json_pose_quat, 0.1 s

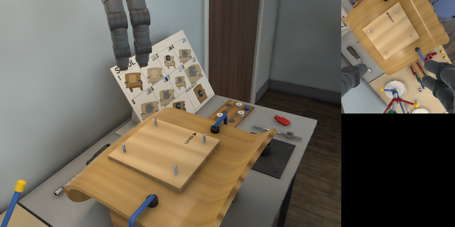R 548 -572 469, 1 1 -100, -3 100 1, 96, tips 0 -65 177, 15 54 178, -15 54 178. Base. Camera 601 -107 625, -21 -81 -54, -95 29 -7
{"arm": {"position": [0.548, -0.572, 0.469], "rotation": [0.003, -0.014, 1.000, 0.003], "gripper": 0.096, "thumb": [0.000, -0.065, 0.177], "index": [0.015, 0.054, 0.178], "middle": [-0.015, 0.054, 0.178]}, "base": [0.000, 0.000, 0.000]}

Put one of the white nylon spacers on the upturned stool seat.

{"arm": {"position": [0.513, -0.611, 0.453], "rotation": [-0.002, -0.018, 1.000, 0.003], "gripper": 0.077, "thumb": [0.000, -0.056, 0.177], "index": [0.015, 0.042, 0.171], "middle": [-0.015, 0.042, 0.171]}}
